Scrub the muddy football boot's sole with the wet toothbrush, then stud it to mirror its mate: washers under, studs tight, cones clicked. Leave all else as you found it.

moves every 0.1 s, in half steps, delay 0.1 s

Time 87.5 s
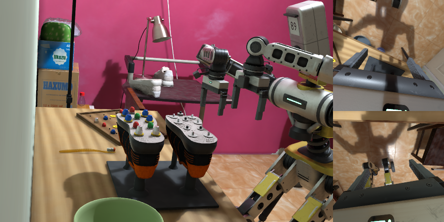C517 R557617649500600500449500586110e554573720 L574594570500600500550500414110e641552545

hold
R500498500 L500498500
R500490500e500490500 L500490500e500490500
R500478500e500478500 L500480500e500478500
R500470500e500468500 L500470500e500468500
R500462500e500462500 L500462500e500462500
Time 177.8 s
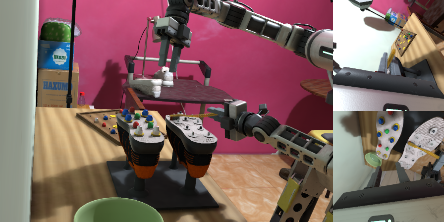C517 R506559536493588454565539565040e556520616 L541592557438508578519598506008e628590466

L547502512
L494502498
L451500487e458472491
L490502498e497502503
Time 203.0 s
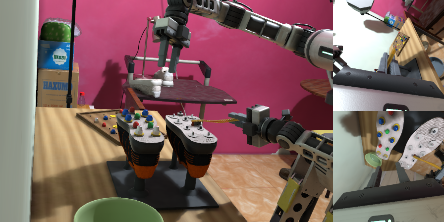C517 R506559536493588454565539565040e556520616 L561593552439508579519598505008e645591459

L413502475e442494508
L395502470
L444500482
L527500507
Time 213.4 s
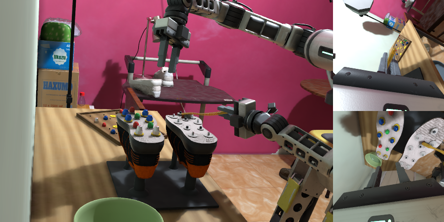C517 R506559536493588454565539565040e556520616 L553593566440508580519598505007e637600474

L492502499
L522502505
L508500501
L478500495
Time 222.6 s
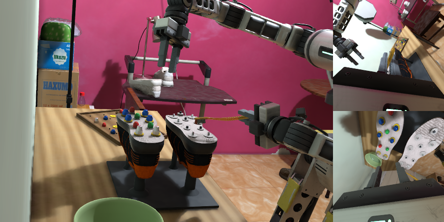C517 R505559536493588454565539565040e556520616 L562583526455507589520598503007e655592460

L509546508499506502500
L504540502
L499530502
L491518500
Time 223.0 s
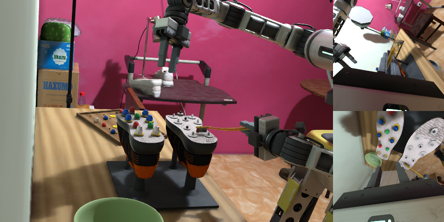C517 R505559536493588454565539565040e556520616 L564592528458507591518598501007e657595463

L481508498
L472504499
L468502497
L492502499
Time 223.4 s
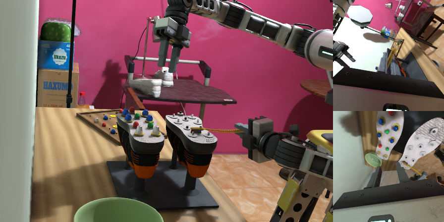C517 R506559536493588454565539565040e556520616 L560593528458507591517598501007e654597465

L534502502
L567502505
L576500505
hold
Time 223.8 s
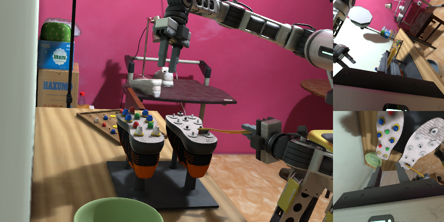C517 R506559536493588454565539565040e556520616 L568593528458507590517599501008e659596464

L483502499
L439502495
L424502495
L458500497
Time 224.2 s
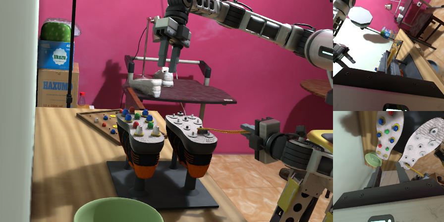C517 R505559536493588454565539565040e556520616 L563593528459507591518598501008e658596464

L522500501
L562502503
L575502504
hold
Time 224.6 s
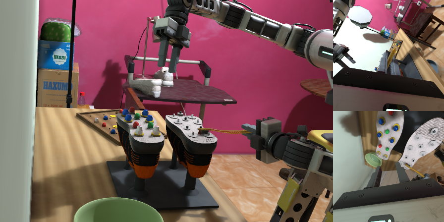C517 R506559536493588454565539565040e556520616 L567593528458507590517598500008e659596464

L485502500
L441502496
L425502496
L458500497
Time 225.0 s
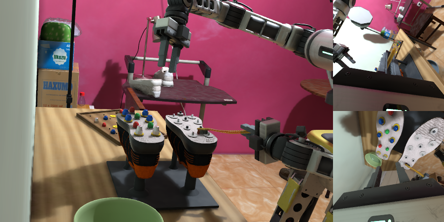C517 R505559536493588454565539565040e556520616 L563594528459506591517598501008e658596465

L519500502
L560502502
L570502504
L553500503
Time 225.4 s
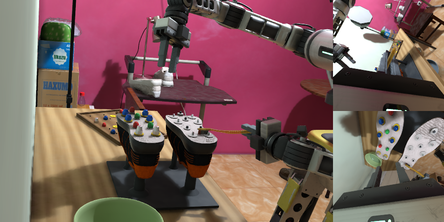C517 R506559536493588454565539565040e556520616 L567593528458507590517599501008e659596464

L525502502
L508502501
hold
hold
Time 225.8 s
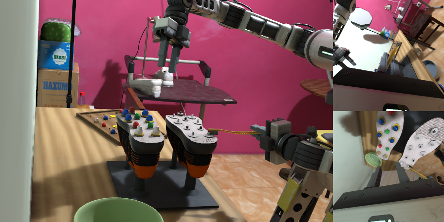C517 R505559536493588454565539565040e556520616 L572593528458507590517599501008e665595464

L475502498
L447502497500504496500
L430502496
L439502495
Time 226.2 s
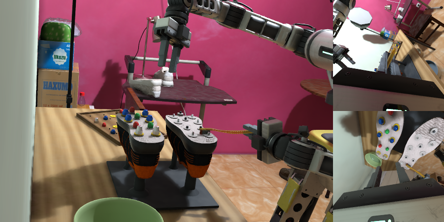C517 R506559536493588454565539565040e556520616 L565593528460507591518598500008e659596464

L489500500
L545500502
L573502503
L566502504
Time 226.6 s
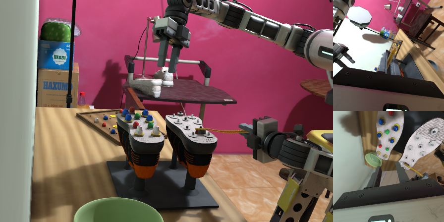C517 R505559536493588454565539565040e556520616 L566593528459507591518598500008e656596464

L514502502
L458502497
L428502495501500498500
L436502496
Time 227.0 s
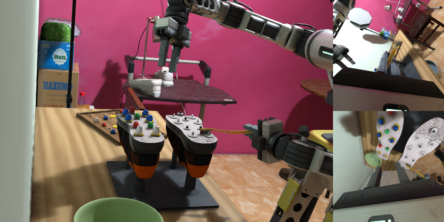C517 R506559536493588454565539565040e556520616 L565593528460507591518598500008e659596464

L489500500
L545502502
L573502503e569484482
L567500505
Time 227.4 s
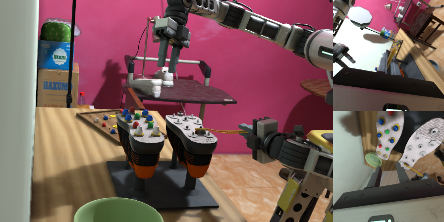C517 R505559536493588454565539565040e556520616 L563593528459507591517598500008e657596465

L514500502
L460502498
L430504496
L436502496
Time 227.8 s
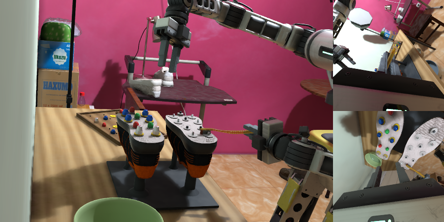C517 R506559536493588454565539565040e556520616 L565593528459506591517599501008e660596464

L489500500
L545500502
L573502503
L567502505
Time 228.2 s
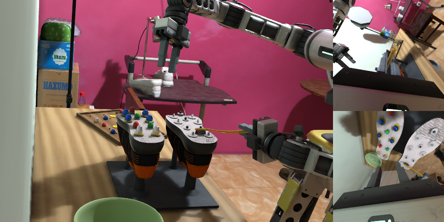C517 R505559536493588454565539565040e556520616 L565593528459507591517598500008e657596464

L514502502
L460502498
L430502496
L434500496
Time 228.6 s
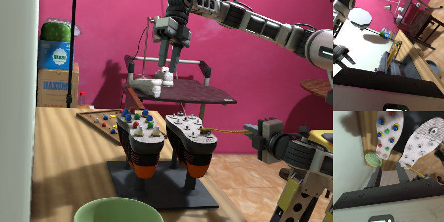C517 R506559536493588454565539565040e556520616 L567593528459507591517599500008e660596464

L490500498
L545502502
L572502505
L567500505
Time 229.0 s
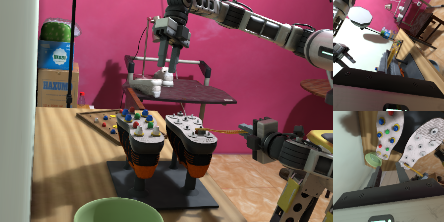C517 R505559536493588454565539565040e556520616 L565593528459507591517599500008e657596464

L514502502
L460502498
L431502494
L436500496
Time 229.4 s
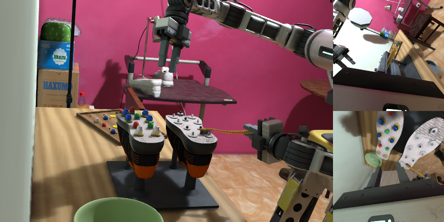C517 R506559536493588454565539565040e556520616 L565593528459507591518598500008e660596464

L489500500
L545502502
L573502503
L567500505
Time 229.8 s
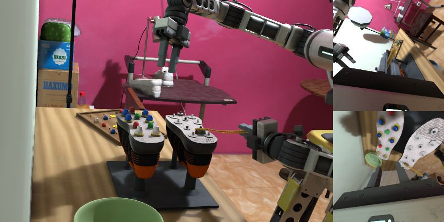C517 R505559536493588454565539565040e556520616 L565593528459507591517599500008e657596464

L514502502
L460502498
L431502494
L436502496
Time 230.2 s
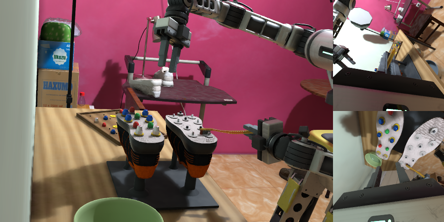C517 R506559536493588454565539565040e556520616 L565593528459507591517598501008e660596464

L489500500
L545500502e544488484
L570502504
L566502504
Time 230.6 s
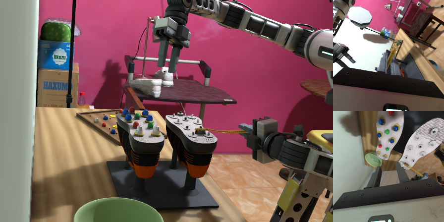C517 R505559536493588454565539565040e556520616 L565593528459507591517598500008e656596464

L540502504
hold
hold
hold
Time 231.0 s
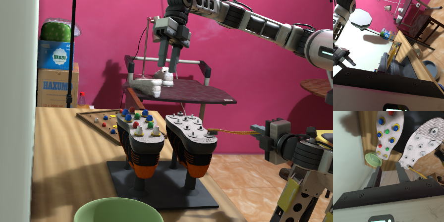C517 R505559536493588454565539565040e556520616 L572593528459507591517599500008e665594463

L477502499502502496500
L449502497502504496500
L433502495500504496500
L439500495
